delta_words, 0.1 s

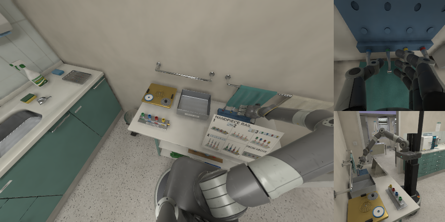R 658 790 537, 8 82 56, -95 -11 30, 27, tips 0 -26 176, 30 24 178, 0 24 178, -30 24 178. Base. Camera 903, 0 82 57, 100 0 0

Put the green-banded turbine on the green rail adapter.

R right 1 down 4 away 3 close 1t500502500i500499500m500498500r500499500 B500500500
